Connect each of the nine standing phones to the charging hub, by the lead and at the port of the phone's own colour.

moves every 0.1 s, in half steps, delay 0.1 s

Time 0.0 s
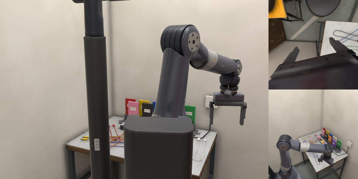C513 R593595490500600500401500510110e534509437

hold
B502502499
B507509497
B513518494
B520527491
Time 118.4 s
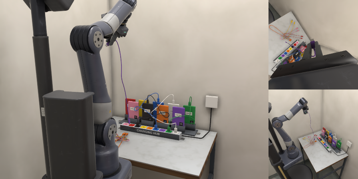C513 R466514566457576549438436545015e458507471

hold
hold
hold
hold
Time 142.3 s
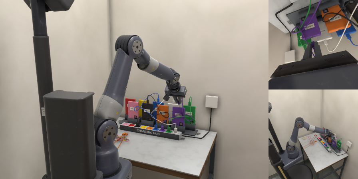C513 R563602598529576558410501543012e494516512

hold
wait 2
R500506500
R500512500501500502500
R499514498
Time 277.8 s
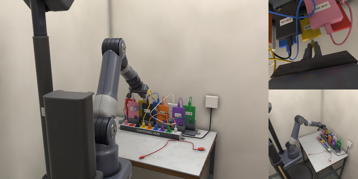C513 R513604637532567567410499544012e476520529

R501510497
R501514497
R501518497
R500524496
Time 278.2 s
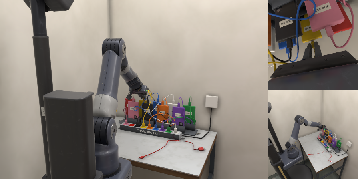C513 R513604637532566568410498543012e477520529

R500530496
R501534497
R501534497
R500526496
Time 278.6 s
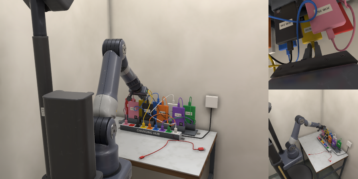C513 R513606637532565569410498543012e477520530

R501518497
R501508497
R501502497
R501496497
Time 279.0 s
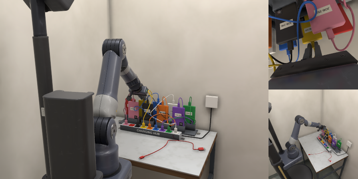C513 R513606637532566568410498543012e477520530

hold
hold
R500496500502500499510
R500496500502500499508
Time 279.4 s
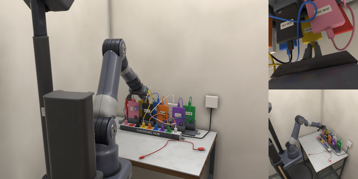C513 R513606637532567567410499544014e477520530

hold
hold
R500496496500500500503
R496486484
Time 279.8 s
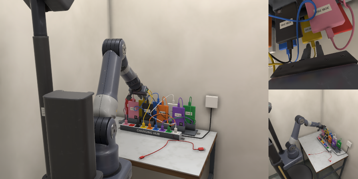C513 R512605637532567568410499544023e477520529

R490474472500500500503
R481460456
R474454437
R467462416494494497500
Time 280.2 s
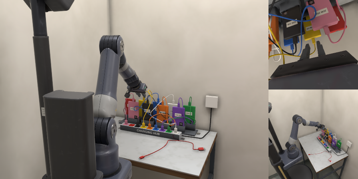C513 R509598628532566568410499544026e473514519

R464478401486488491500
R464492392478480484500
R468500391469472480500
R478506392463466476500
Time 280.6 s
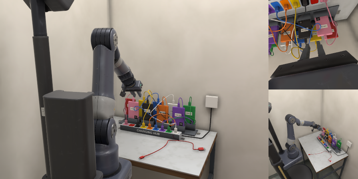C513 R501595605530573561405515529026e468508500

R489510397462462475500
R509516405460462476500
R528522415459462474500
R548526432459464474500
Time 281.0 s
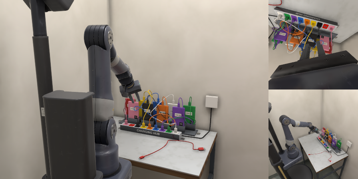C513 R502598585530583547407537494026e466507488

R563526447459464474500
R570528461460464476500
R575528470461464473500
R577526478461462473500
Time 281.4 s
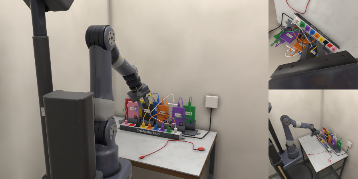C513 R517604575536588531422547458026e468507493

R577524480461462473500
R577524480461464473500
R576526476462464475500
R577526471462464475500
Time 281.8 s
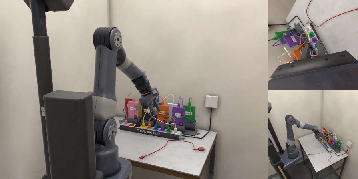C513 R534610571547587516448542425026e475509502

R578528464463462472500
R577528458463462472500
R577530449461464473500
R574530434464464474500
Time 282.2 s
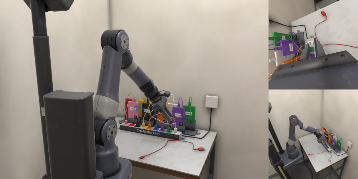C513 R551616562560579507479524405026e482512508

R570534423465464476500
R566536418470470477500
R560540421477478483500
R550552436486486490500
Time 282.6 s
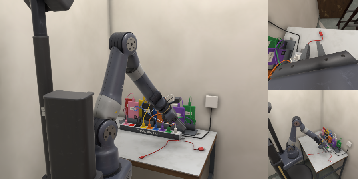C513 R566624545571570505504503400026e490514509

R539562453
R526552475
R513538491
R504520500
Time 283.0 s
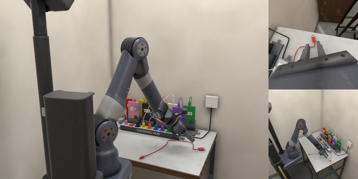C513 R572636539572569505506500400026e501520513

R500508500
R500502500
hold
hold
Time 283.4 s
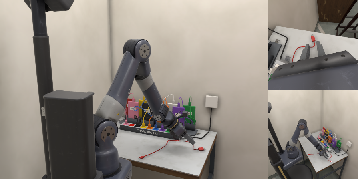C513 R573637539572569505506500400026e502521513

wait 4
R497500499
hold
hold
hold
R514510497510498502500
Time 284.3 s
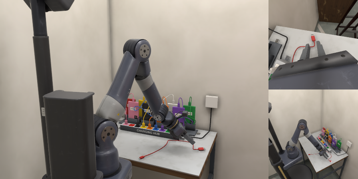C513 R572637539572569505506500400026e502521514

R528520497519494501500
R535530498519494501500
R534534500514496502500
R530528502
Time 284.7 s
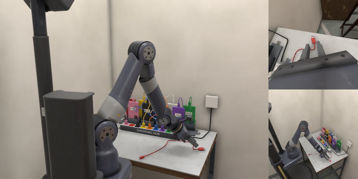C513 R578642539571568515509512401026e511525512

R522520504503498501500
R513512502
R505506502
hold
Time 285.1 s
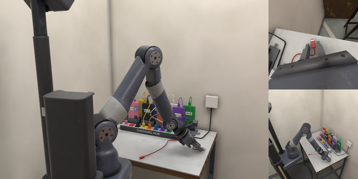C513 R583646539571569517510514402026e515528513

hold
R500498500500500500489
hold
hold
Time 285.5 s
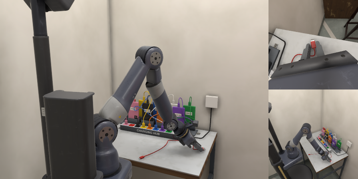C513 R583646540571569517510514402016e515528513

hold
hold
R500502500490500498500
R500504500480500497500
R498508501481500499500
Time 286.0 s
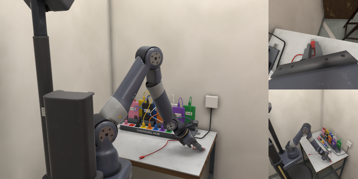C513 R583647540571569514510509401016e515529515

R499506498486500498500
hold
R499500498
hold
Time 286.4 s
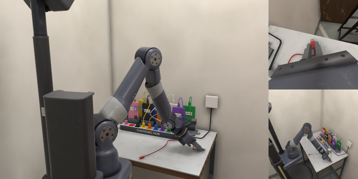C513 R583647540572569508510500401016e514529517

R499500498500500500492
R499500498500500500492
R499500498500500500492
hold
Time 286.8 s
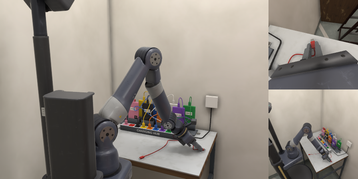C513 R583647540572569508511500401015e514529517

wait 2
R500476500503500496500
R496450502506500495500
R480426513511500492500
R461418529519502493500
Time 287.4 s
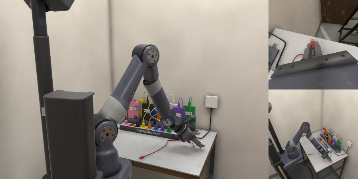C513 R581638541575566511510505401015e508524513

R437436548530506502500
R421464560541512510500
R415480562547518516500
R416488560548522522500
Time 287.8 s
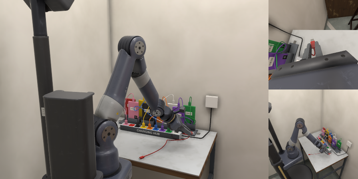C513 R565628553573565523501533406015e494516511

R420490553549526524500
R422492545547526525500
R427494538543526527500
R429494533544528529500
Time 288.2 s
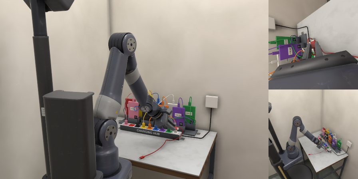C513 R548626563565568533474561425015e485513510

R431492532543528530500
R430492530541528531500
R429492528540528533500
R430494525538528534500
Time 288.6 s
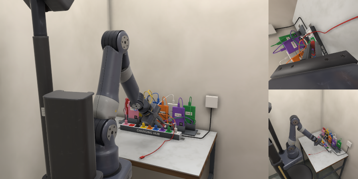C513 R532625570557571542445571455015e478511508

R428494526537530537500
R428494526536530538500
R426492527535528536500
R426492527534528539500
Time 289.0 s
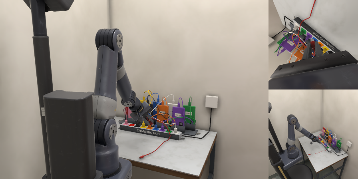C513 R516624576548572550420560489015e473510505

R425492533533528541500
R424492540531528542500
R424492553529528543500
R430492566528528544500
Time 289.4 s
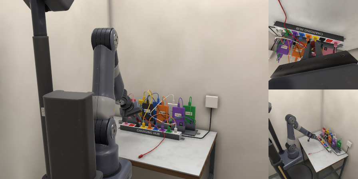C513 R499622585536573558407530520015e469509505

R455494582526530541500
R478500597524530537500
R496524588514522527500
R503542566503512514500
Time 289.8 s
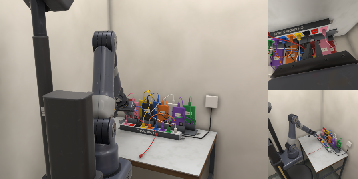C513 R493624604529572563409501541015e469513518

R505542536497504506500
R503534510495502503500
R501520497
R501510497
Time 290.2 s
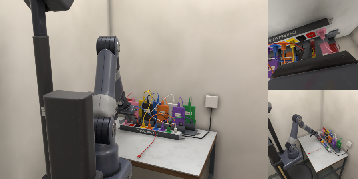C513 R493631609528575560410499544015e470518527

hold
hold
hold
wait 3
R502506499
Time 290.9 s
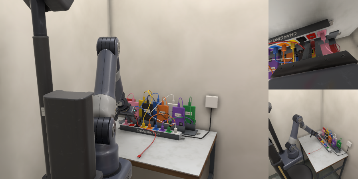C513 R493632608528575560410499544015e470518527

R501512497
R499514498
R499512498
R501512497
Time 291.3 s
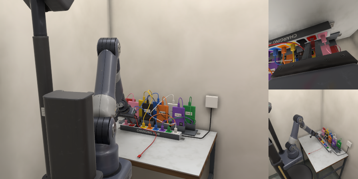C513 R493635609528575560410499544015e471519529

R501512497
R501516497
R501524497
R501528497
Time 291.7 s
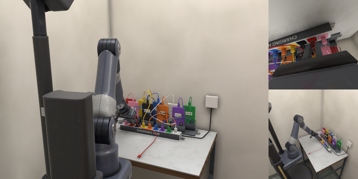C513 R493636608529573561410499544015e471520531

R501532497
R501526497
R501524497
R501516497
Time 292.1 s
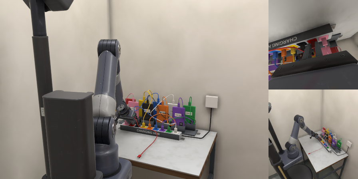C513 R493637608530573562410499544015e471521532

R501508497
R501500497
R501496497
R501494497
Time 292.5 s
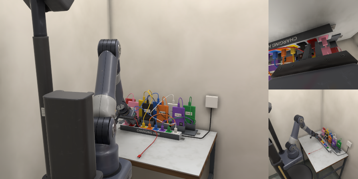C513 R493637609529574560410499544015e471521531

hold
hold
R501498497
hold
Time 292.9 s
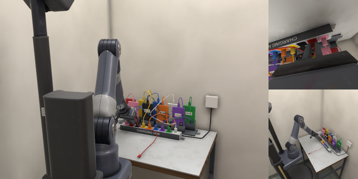C513 R493637609528575560410499544015e471521531

hold
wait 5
R501498497500500500510
R501498497500500500508
hold
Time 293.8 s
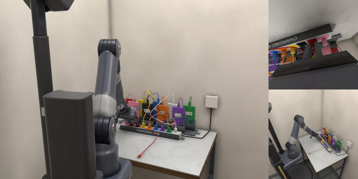C513 R493637609528575560410499544019e471521531

hold
R500500500500500500503
R496490493
R493476481500500500495
